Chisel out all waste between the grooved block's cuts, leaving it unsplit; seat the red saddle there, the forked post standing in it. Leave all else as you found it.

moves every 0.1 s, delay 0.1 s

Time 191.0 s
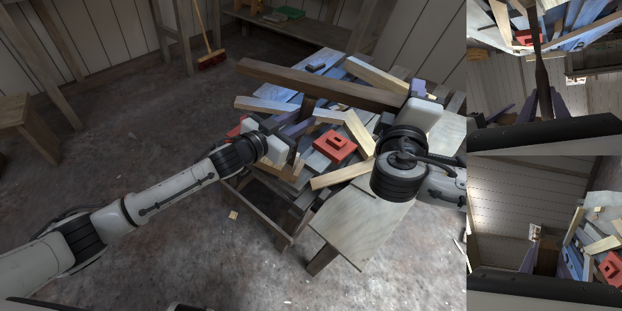C549 R597567358554500584501600500030e620547261 L549592367578508562438501578032e432594287 E510549

R498510501
hold
hold
R500502500500500500500
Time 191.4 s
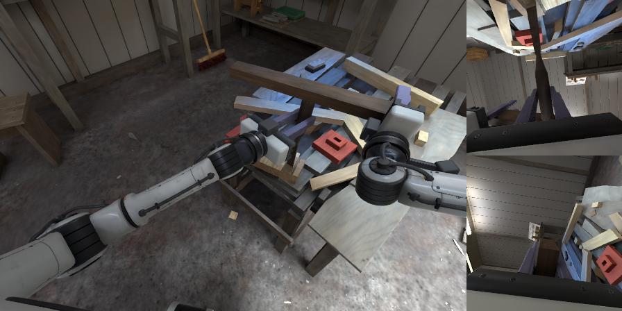C548 R594572359554500584500600500038e618550263 L549592367578508562437501578032e432595287 E510549

hold
hold
hold
R499500503
R498500508500498500500
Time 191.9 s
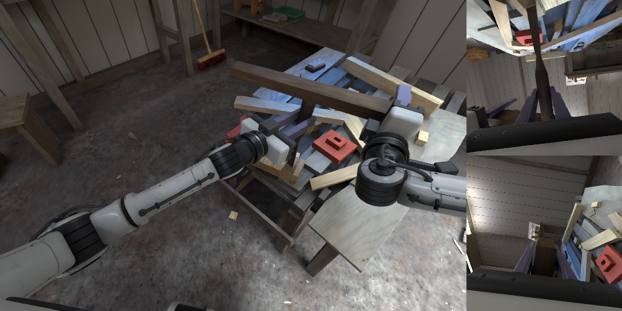C548 R594572359554500584500600500041e618550263 L549592367578508562438501578032e432594287 E510549

R496500511500497500500
R496501512499497500500
R496501509
R499500504500499500500
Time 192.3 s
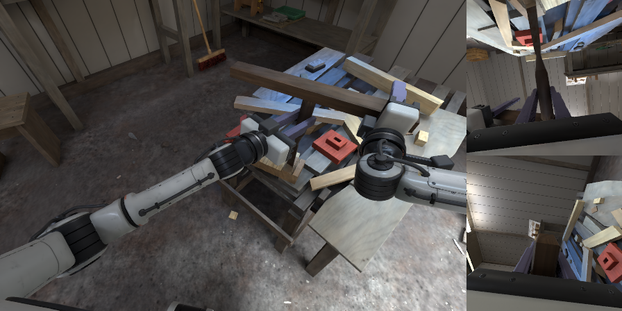C548 R593572363551500586500600500041e617550264 L549592367578508562438501578032e432594287 E510549

R500500501
hold
R500501500500500500460
hold
hold
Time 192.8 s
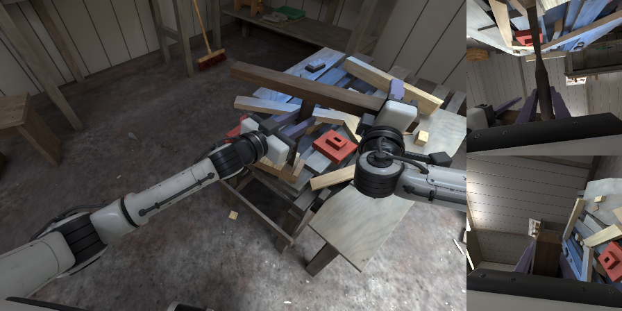C548 R593572364550500586500600500041e617550264 L549592367578508562438501578032e432594287 E510549

hold
hold
hold
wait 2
R531484485502499504500
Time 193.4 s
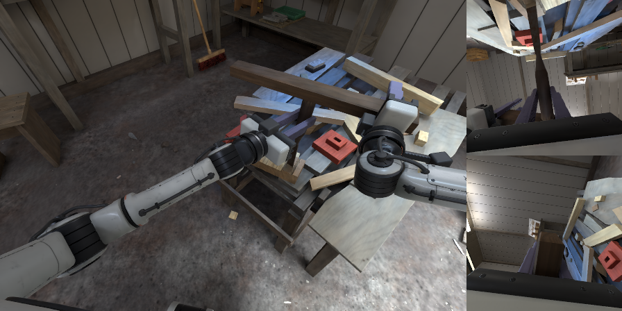C548 R593572364550500587499600500030e617550264 L549592367578508562438501578032e432594287 E510549

R563466469505499509500e545475436
R578452462509499514500e544469419
R574446464510501518500
R563415469515502528500
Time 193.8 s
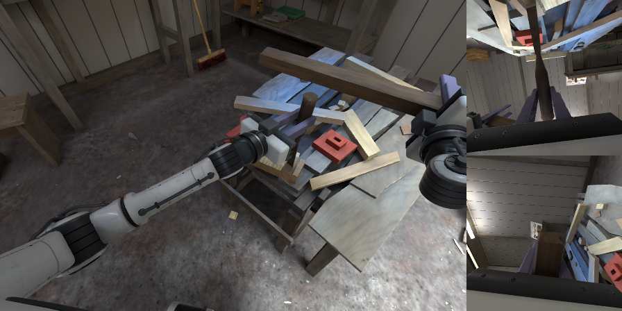C548 R613561353548500588490599506030e631541241 L549592367578508562438501578032e432594287 E510549

R550382474521502539500
R518436488511501522500
R483547508492500487500e499506519
R469631521478500460500e495524546
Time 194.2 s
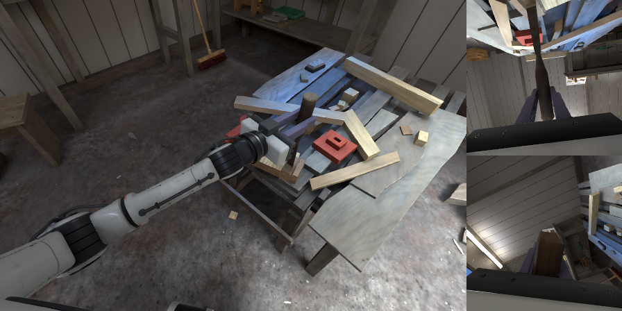C548 R634526342549500587454585526031e636533217 L549592367578507562438501578032e433595287 E510549

R479662513473500449500e488539557
R493615501481500465500
R498487499502499505500
R506383496518500535500
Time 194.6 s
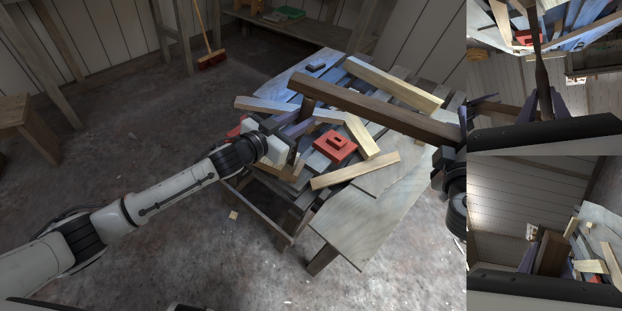C549 R625580347549499587508600497035e632545236 L549592367578508562438501578032e432594287 E510549

R521352487523500544500
R531372481522499541500
R509468493506499512500e502492486
R476576514487500477500e498510529
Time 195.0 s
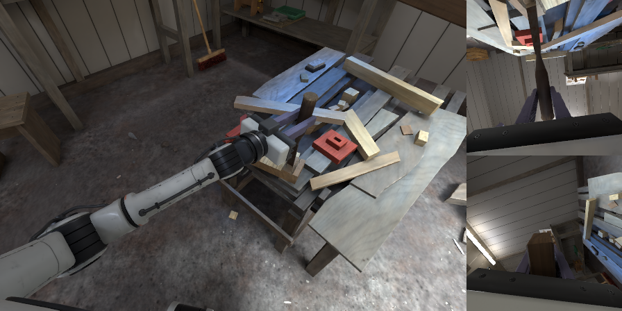C548 R633528342549500587456586525036e635534218 L549592367578507562438501578032e432595287 E510549

R470645520476500457500e493526552
R484665509472500450500e486542556
R495581499487500475500
R496447499508499517500
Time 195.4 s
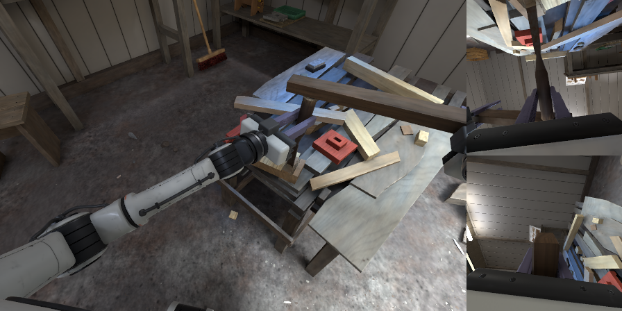C549 R626567347550500587495600502032e633544234 L549592367578508562438501578032e432595286 E510549

R510364494521500540500
R526355483524500545500
R527396483519499535500
R498502501500499501500e501498500
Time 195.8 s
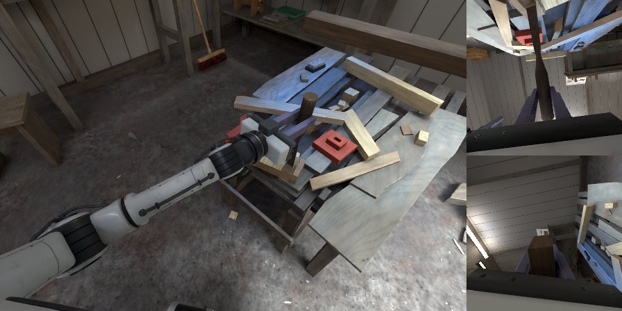C549 R631536344550499587465591521037e635535221 L549592367578507562438501578032e432594287 E510549

R473601518483500470500e496514539
R473655518474500454500e491533554
R487653505474500453500e486542551
R497542498493500488500e496511513
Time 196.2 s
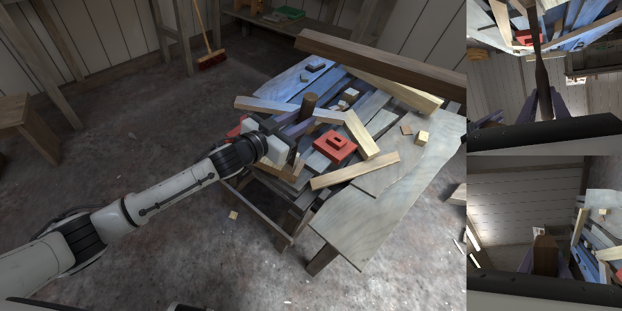C549 R626563347549500587492600505034e634540230 L549592367578508562438501578032e432594287 E510549

R497425499511499523500e507478478
R496437501508500516500e506481484
R494523502495500493500
R497549502494500488500
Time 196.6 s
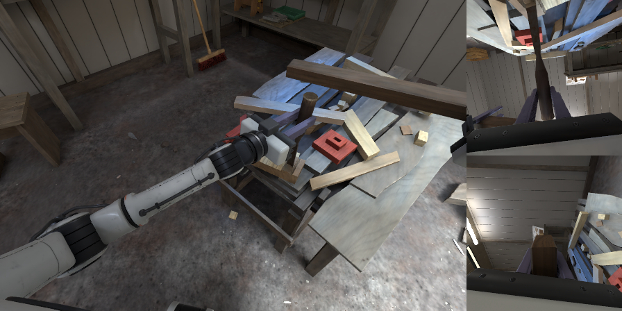C548 R625561347549501587491599504031e634539230 L549592367578507562438501578032e433595287 E510549

R498523500
hold
hold
R501464500505499510500
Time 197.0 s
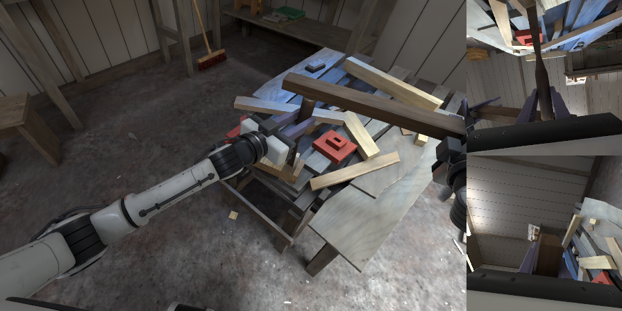C548 R624573348549500587500600500030e633543234 L549592367578507562438501578032e432595287 E510549

R503422499512499522500
R511380494520499536500
R518366490523499543500e504471471 Le500500501
R507449495509500518500e502487490
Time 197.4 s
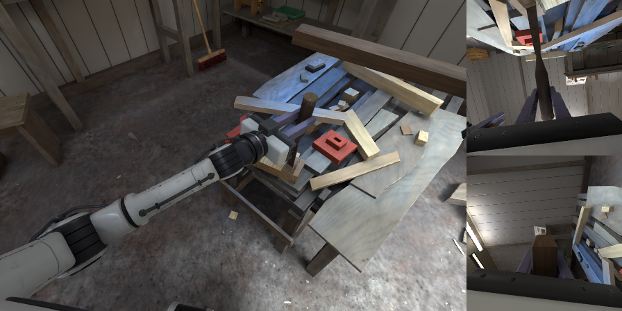C549 R626544347548499588473595516034e635537225 L549592367578508562438501578032e432594287 E510549

R488572507488500481500e498512515
R485653512475500458500e494531534
R491671505472500449500e487545546
R496582498487499475500e492524523
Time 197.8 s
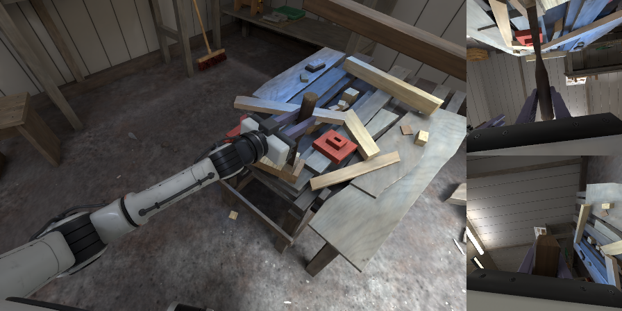C549 R625558348548501588485599507033e634539229 L549592367578508562438501578032e432594287 E510549

R498447498509499517500e506485482
R506358497522500542500e512461461
R515341491525499548500e507464462
R511400491517499531500e502481479
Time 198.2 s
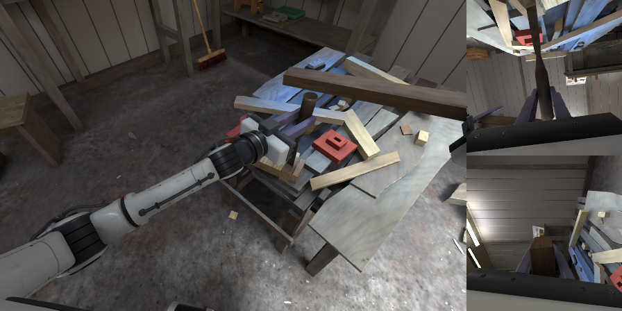C549 R626551347549499587480597513038e634538227 L549592367578507562438501578032e432594287 E510549

R494526501496499494500e500503504
R486626511479501465500e496525527
R488669509472500451500e490539544
R494631501479499461500
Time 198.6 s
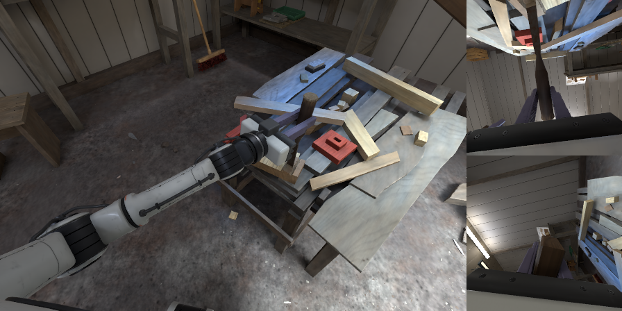C548 R626550347548500588478597512031e635537227 L549592367578508562438501578032e432594287 E510549

R498499499501499500500
R503388498516500534500e510469467
R511340493524500546500e510460461
R514362490523499542500e503472472
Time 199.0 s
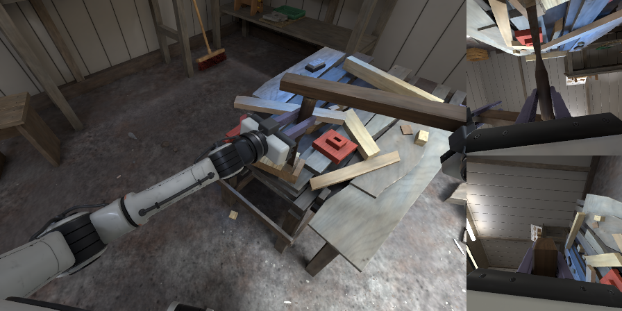C549 R625558347548499587486599509036e634539229 L549592367578507562438501578032e432594287 E510549

R502474497505499510500e501494494
R487592508485500475500e497517519
R487659510474501455500e493535537
R492665504473500451500e486543548
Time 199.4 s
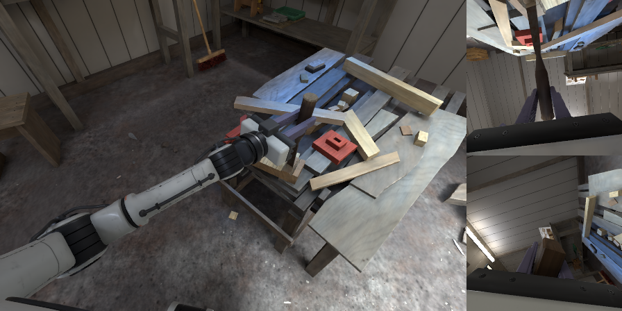C548 R626542347548500588470594517033e635535225 L549592367578507562438501578032e432595287 E510549

R497557499491499483500
R498431498510499521500
R497431499509499519500
R495517500496499495500e498503506
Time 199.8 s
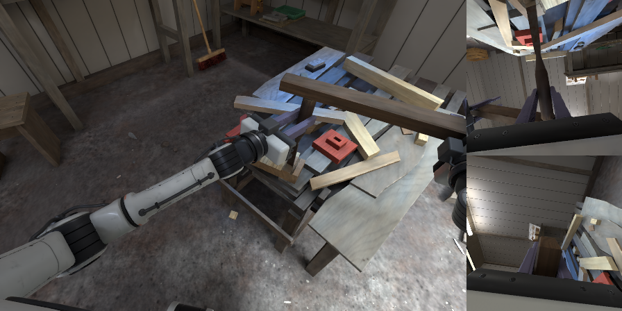C549 R624566348548499588494600505033e633541231 L549592367578507562438501578032e432594287 E510549

R498551502492500488500e495512516
R499526500496500493500e497506509
hold
hold
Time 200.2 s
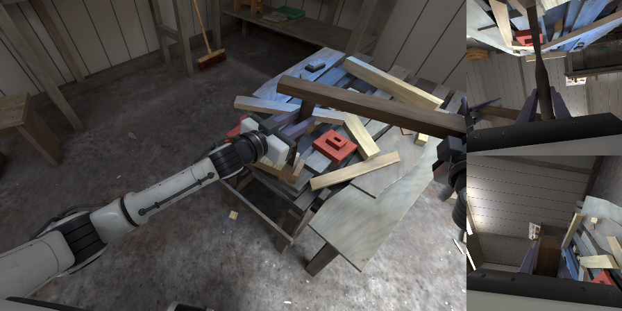C548 R623572348547499588501600501030e633543234 L549592367578508562438501578032e432594287 E510549

R501487499501502504500 L496497495
R500471497504503508500 L492490488499500500500
R500460496506504512500 L488489480
R499462496507503514500 L487493477
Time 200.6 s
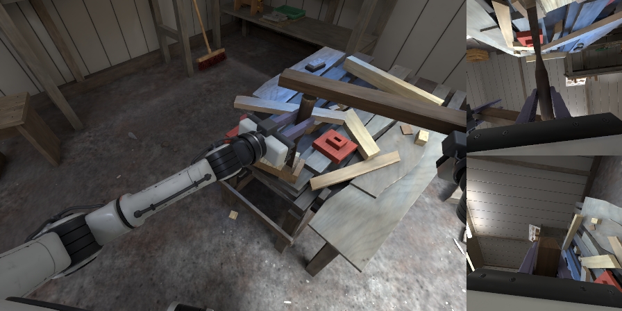C549 R623569347549500587498600501030e633542232 L548592365578509562437501578032e429594286 E510549

R500476497505501511500 L491505486501500499500
L498511497
L503510504
L504504506
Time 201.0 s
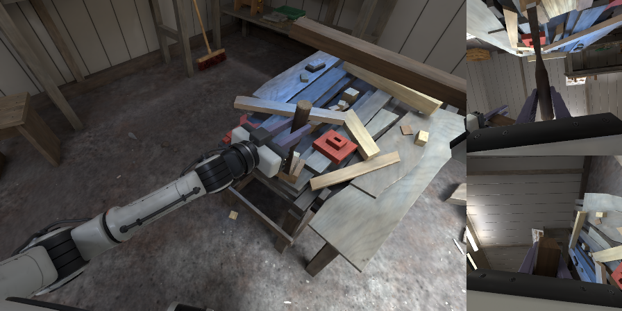C549 R623557346552501586485598508030e634539230 L544592358578508562438501578032e426597281 E510549

L504500506
L504500506
L504499506
R500499500501501503500 L503499505
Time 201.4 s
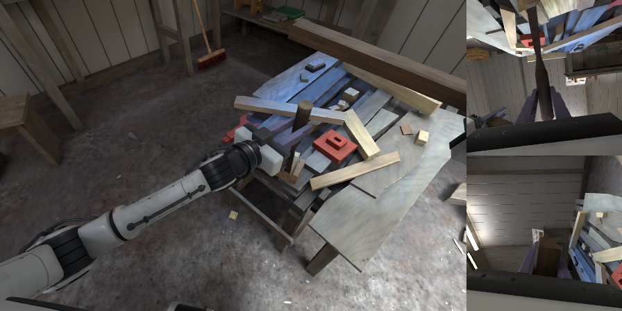C549 R623557346552500586485599508030e634539231 L546594361578508562438501578032e428597282 E510549

L502499503
hold
hold
hold
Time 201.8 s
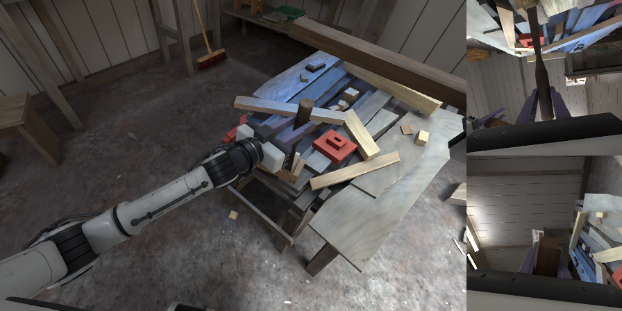C549 R623557346553500585485598509030e634540231 L547594363578508562438501578032e429596283 E510549

hold
hold
R500498499
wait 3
R500481500 L507499512500501500500
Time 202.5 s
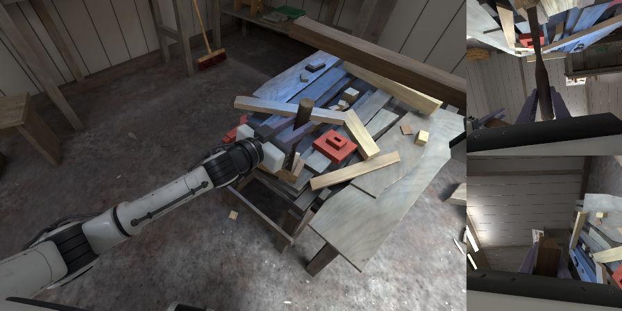C549 R623557345553500585485598509030e634539231 L547594362578508562438501578032e429597283 E510549

R500466501501499504500 L514499524
R504476507503497508500 L515499530500501501500
R508497514505495512500 L514501532499501501500
R511518518506495513500 L512501535
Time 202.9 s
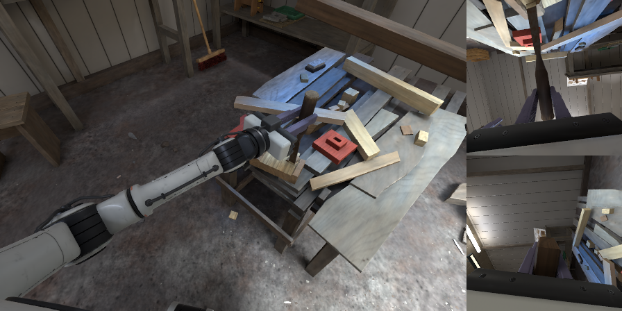C549 R625548348550501587479597511030e634537229 L552594373579508561439501579032e435592290 E510549

R509527517506495513500 L510498535
R505520510504496509500 L507488529
R502506503e500498501 L503475520
L495463509
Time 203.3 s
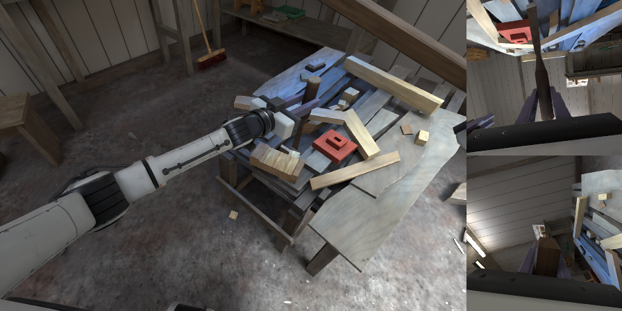C549 R628557353544500590467593516030e634540229 L556591386579509560439502579032e442582299 E510549

L485458501500499501500
L471462494500498500500
L460470490501498500500
L454476490501498499500
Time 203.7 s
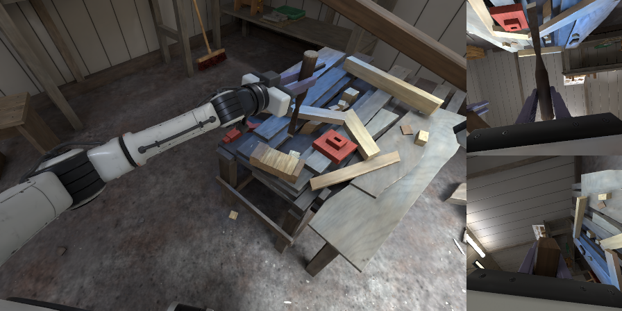C549 R628556354544501590467593515030e634539229 L548575386578510562437501578032e433574305 E510549

L453476490500498499500
L453476490500497500500
L453475490501497500500
L453476489501498499500
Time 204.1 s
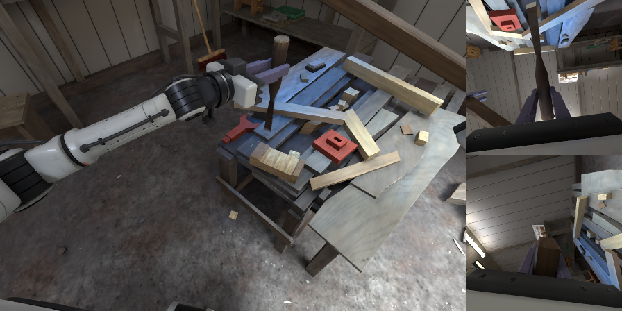C549 R628556354544501590467593516030e634539229 L527564381575510565434501575032e414571302 E510549

L453476490500498499500
L453476490500497500500
L456476491
L473485494
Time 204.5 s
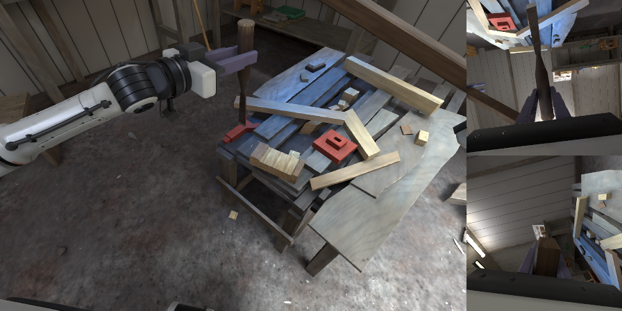C549 R628556354544501590467593515030e634539229 L510556377573510568432501573032e396564296 E510549

L490494498
L499499501501499499500
hold
hold
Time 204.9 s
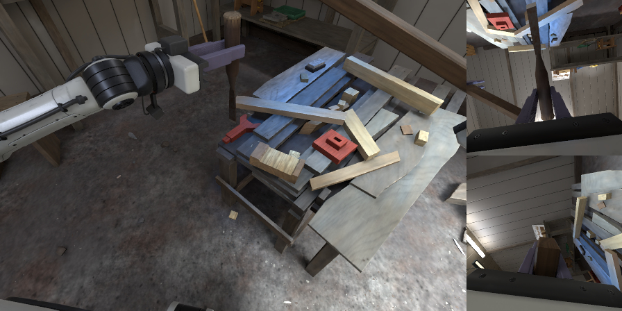C549 R628556354544501590467593515030e634539229 L503552376572509569431501572032e390560292 E510549

L499499500500500500500
hold
E493502
E473507
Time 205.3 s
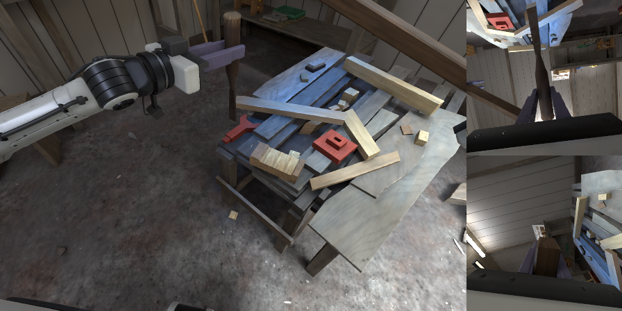C549 R628556354544501590467593515030e634539229 L502552376572509569431501572032e390560292 E510549

E444513
E411521
E382527
R500499500499500502500 E361532
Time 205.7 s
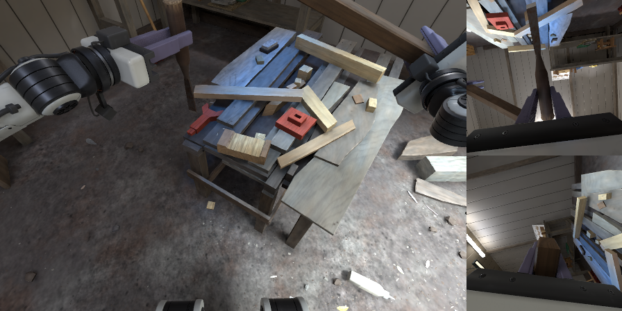C552 R593555383520501598464593506030e630538265 L466551373552509585415501552032e378559263 E495553

E351535
E352535
R500499499 E364532
E387526
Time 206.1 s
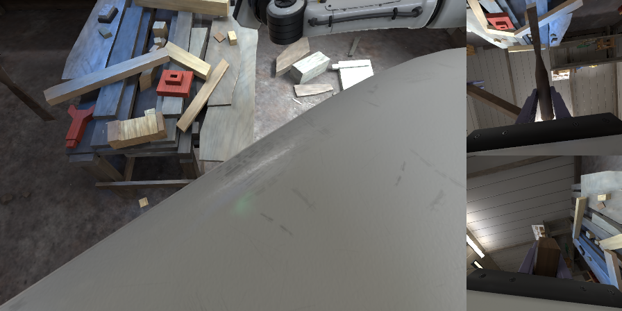C561 R486553412458501591468593484030e586535339 L390549328492509599400501492032e384557188 E459561

E418519
E452511
hold
hold
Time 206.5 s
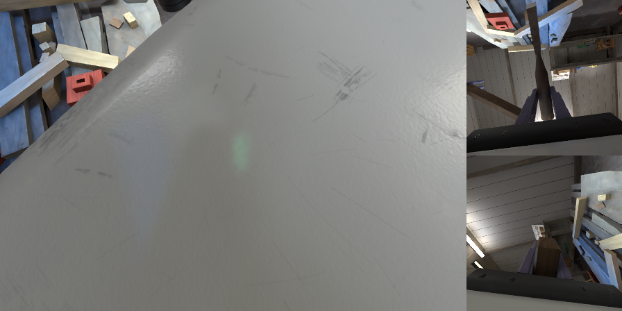C565 R426552398429501571475593474030e546534364 L365548287458509590409501458032e407556153 E439566

hold
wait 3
E503500
E521495
E551488
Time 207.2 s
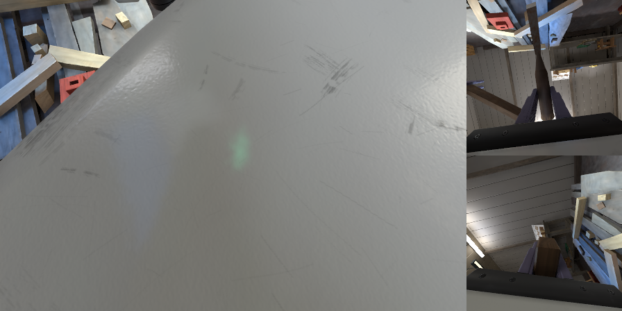C565 R424552397428501570476593473030e544534364 L364548285457509590410501457032e408556152 E438566

E584480
E610474
E619471
E611473
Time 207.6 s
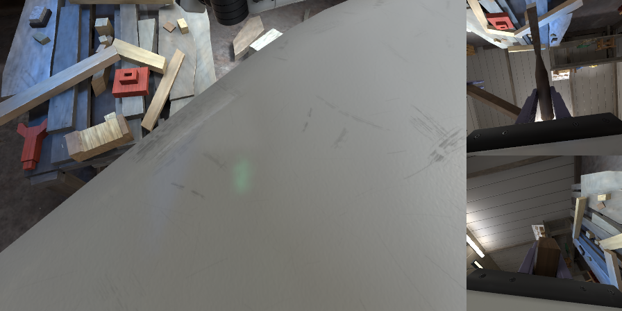C562 R463553409446501584470593480030e572535350 L378548314479509597402501479032e391557174 E451563

E585480
E551488
hold
hold
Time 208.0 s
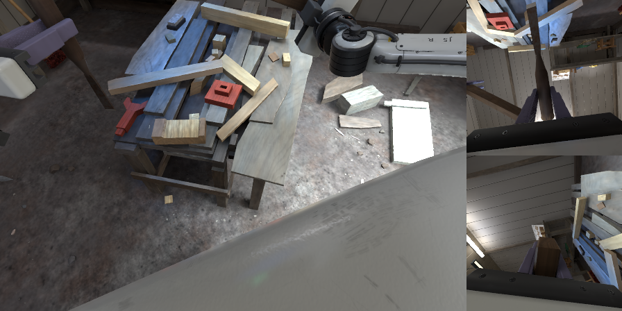C556 R545554405491501600464593495030e616537302 L427550358525509596403501525032e375558228 E478556

hold
hold
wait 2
E504500
E523497
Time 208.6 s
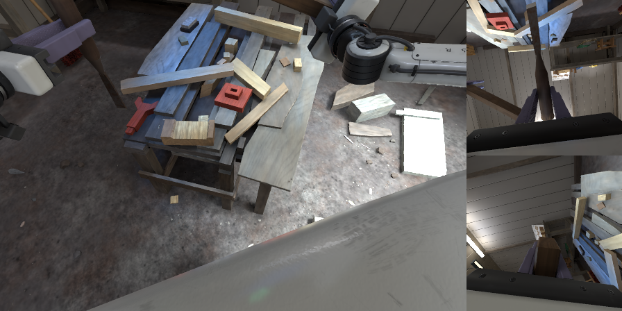C555 R551554403494501600464593496030e618537298 L431550360528509595404501528032e375558232 E480556

E554493
E583489
E598487
E592488
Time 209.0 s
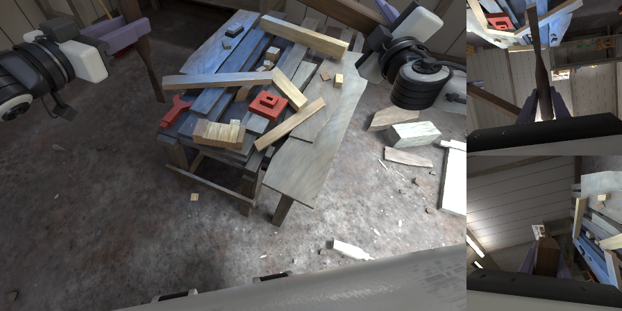C554 R589555386517501599464593505030e630537268 L462551372550509586413501550032e377559261 E494554

E565491
hold
hold
hold
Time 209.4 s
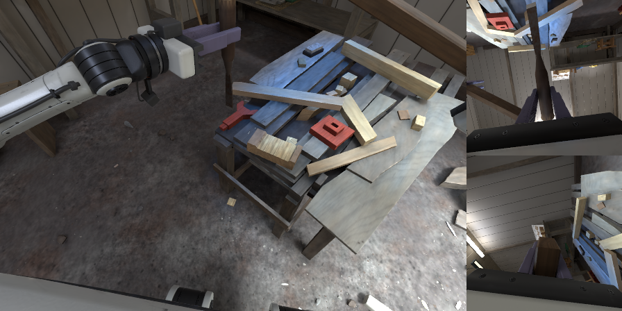C552 R626556356543501590467593514030e634538232 L500551377571509570430501571032e389559291 E509552

hold
hold
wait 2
B505500502
B517500506
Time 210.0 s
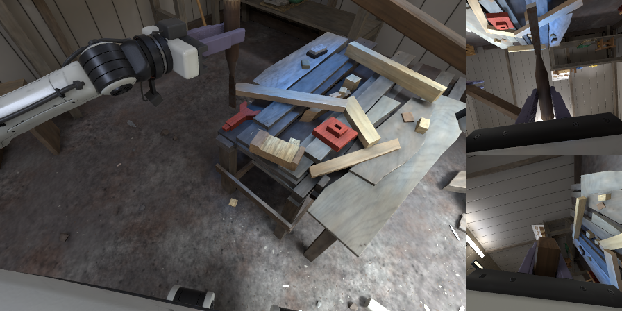C551 R628556354544501590467593515030e634538230 L502551377572509569431501572032e390559293 E510552

B533500511
B546501515
B554501518
B557501519
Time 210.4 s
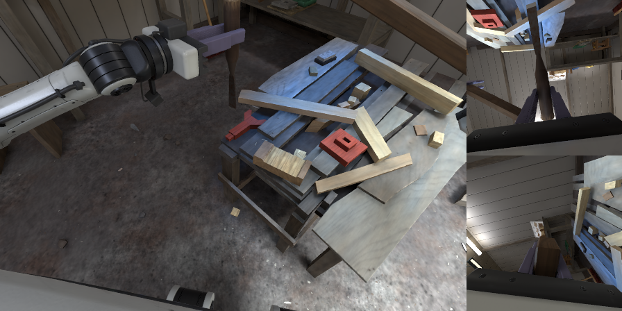C551 R628556354544501590467593515030e634538226 L502551377572509569431501572032e390560291 E510552

B555501519
B549501517
R500498499 B539501513
B525500509
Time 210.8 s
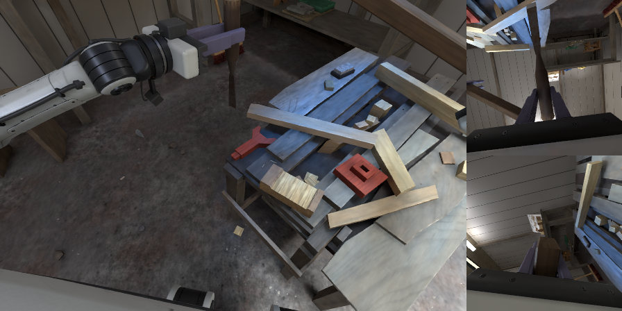C552 R628556354544502590467593515030e634538227 L502551377572509569431501572032e390559291 E510552

B510500503
B501500497
B498500490
B499500483
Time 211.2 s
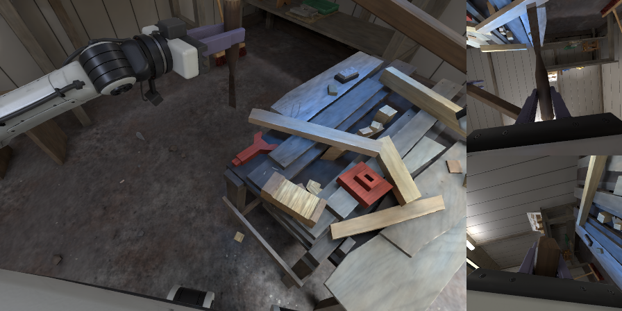C551 R628555354544501590467593515030e634538231 L502551377572509569431501572032e390559293 E510552

B500500476
R501499499 L501499500 B500500469
B500500463
B500500456
